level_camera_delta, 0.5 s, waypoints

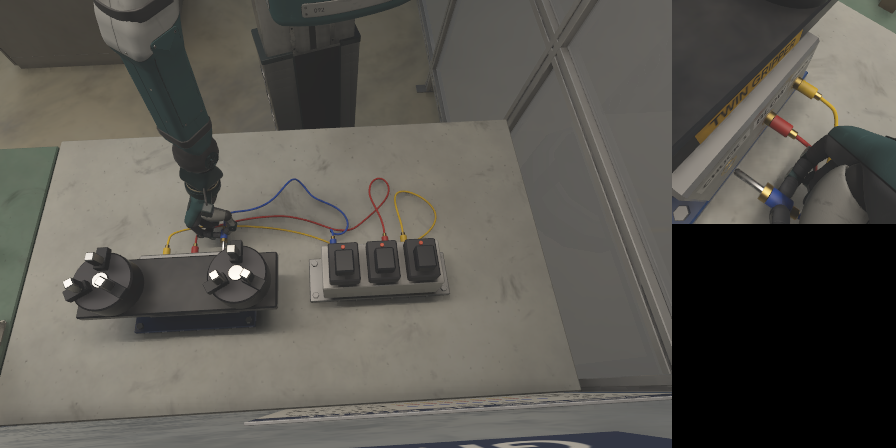R -245 803 319, 49 85 -20, -87 48 -8, 2, tips 17 34 106, 19 58 108, 7 45 62. Base. Camera 844, -1 92 39, 100 1 0

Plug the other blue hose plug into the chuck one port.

R501499483501500499498t501510495i502489494m500500500 B500500500
